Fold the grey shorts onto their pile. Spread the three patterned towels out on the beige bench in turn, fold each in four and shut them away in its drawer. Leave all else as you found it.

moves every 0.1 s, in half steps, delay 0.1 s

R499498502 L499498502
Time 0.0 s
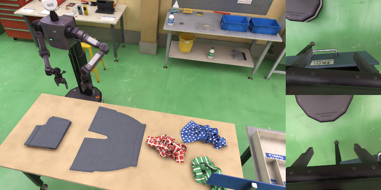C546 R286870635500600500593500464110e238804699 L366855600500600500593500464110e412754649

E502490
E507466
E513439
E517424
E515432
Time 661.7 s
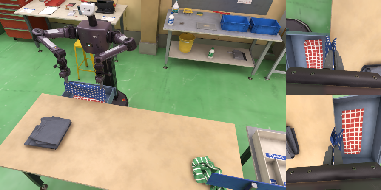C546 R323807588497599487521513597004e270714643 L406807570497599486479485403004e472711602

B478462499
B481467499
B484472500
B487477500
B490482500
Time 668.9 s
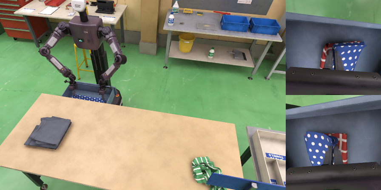C546 R313894628494596472519528594003e264771659 L397894611495596472481472406004e453769625

R502520520506500499500 L502518520508502498500
R502512512504500499500 L503510514
R501502506
L500500502
hold
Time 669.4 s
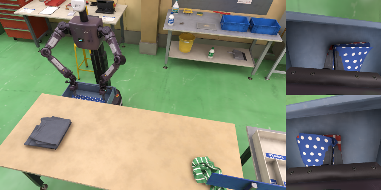C546 R314898631495597476519524595003e265773660 L397898614495597476480476405004e451771625

hold
R500500502500500500510 L500498502500500500510
R500500502502500500508 L500498502502500500508
hold
R500498502502500500515 L500498502502500500514
hold
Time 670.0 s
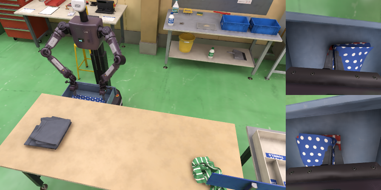C546 R314898631495597477519523595011e266773660 L397898614496597477480477405006e451771625

R501498504502500500511 L501498504502500500511
R502496510508500498500 L502498508508500498500
R503494514514500497506 L503496514512500498516
R503492516516500497500 L501492516514500497500
R503490516514500497500 L504488518516500497518
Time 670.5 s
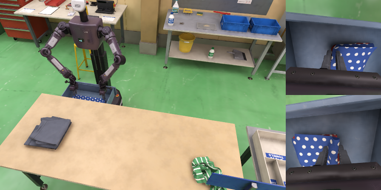C546 R314897633497599485520516597028e265773660 L398897617497599484480484403012e451770625

R503484514512500498500 L503482514512500498500
R502478510508500498503 L502478510508500498509
R500472508506500499500 L501472506508500498500
R499466504506500499500 L501466504506500499500
R500456500 L500456502504500499500
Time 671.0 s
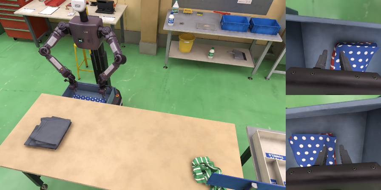C546 R315892636499600493520507598031e263770659 L398891619499600494480494402032e452768624

R500448500502500500503e484472493 L500448500502500500503
R499438496 L497438495e516466491
R498428492 L498428492e516460491
R496418491 L498418490e521458494
R498418490 L498418490e520460496
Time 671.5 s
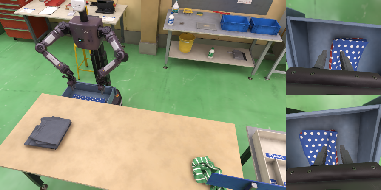C546 R314872634499600495520505598034e256760659 L398872617499600495480495402035e459757623

R499448494 L499448494
R500482498 L500482500
hold
hold
hold
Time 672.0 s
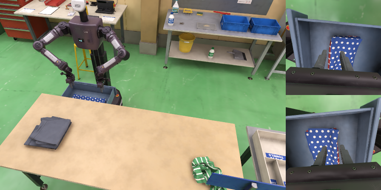C546 R314865633499600495520505598034e255756659 L398865616499600495480495402035e461753622

hold
hold
R501500504
hold
R500500502
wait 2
R496464501500502500500 L513466502
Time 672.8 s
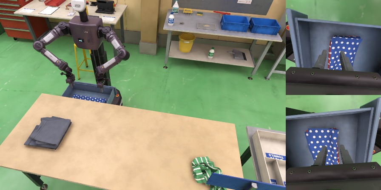C546 R314866633499600495520505598034e255756659 L398865616499600495480495402035e461753622

R490432500 L525432501
R487420497500502500500 L530420498
R487424495500504500500 L530424498
R485426489 L527426494
R483428487500502500500e487460505 L529428490
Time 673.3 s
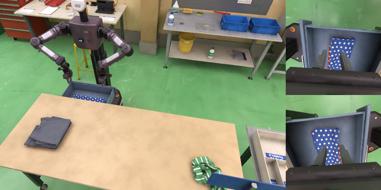C546 R311846631499600495522505597034e249747662 L405845615499600495480495402035e472743629

R481432486500506500500 L526432487
R480434482500508500500 L526434487500504498500e522466518
R479434478500510500500e492452502 L525434483500506498500e522466518
R476434472500510500500e495436497 L524434477500506500500e519474521
R473438467500508500500e498440500 L523438471500506500500e515474515
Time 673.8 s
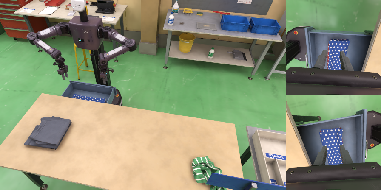C546 R305827625499600495530506595034e246734664 L412827610499600494476494403035e479734636

R472440463500508500500e498448502 L522440467500506500500e510476508
R469442459500510500500e502444502 L519440463502506498500e504478501
R469446459500508500500e506444499 L517446464500506498500e496476499
R481466475500504500500e505466497 L510468478e496482501
L503490495500500500500
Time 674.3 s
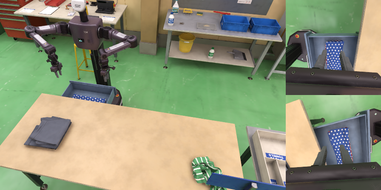C546 R298813615499600494536506593034e246722665 L417813601499600494472494404035e481729638

R498500502
hold
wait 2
B501502500
L500498502 B503507501
B505514501
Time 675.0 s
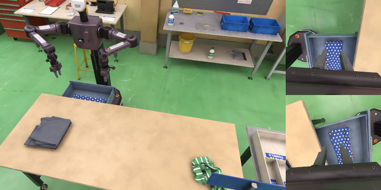C546 R298813614499600495536505593034e248720664 L417813601499600495472495404035e482728637

B507522501
B510530502
B513537503
B515542503
B517547503
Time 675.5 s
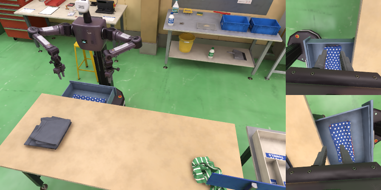C546 R310813607499600495536505593034e259720656 L430813594499600495472495404035e494728631

B518552504
B519555504
B520558504
B522561504
B522563505
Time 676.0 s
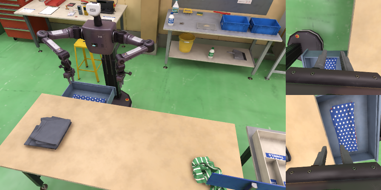C546 R339813590499600495534505594034e287720639 L459813579499600495474495404035e522728617

B522563505
B522562504
B521560504
B520559504
B519556504
